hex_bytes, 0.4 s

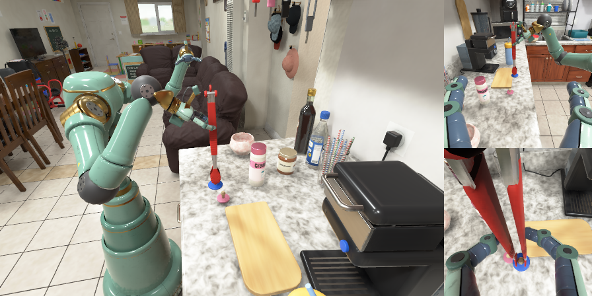R -28 227 504, 81 56 14, 18 0 -98, 14, tips 0 -16 96, 0 9 95. L -139 140 948, 20 7 -98, -98 8 -19, 83, tips 0 50 96, 0 -49 97. Camera 527, -1 50 86, 100 2 0

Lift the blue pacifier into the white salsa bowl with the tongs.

9464059D19AF8006D9FFF80080E7FB800800800800800800800800800000800800800800800800
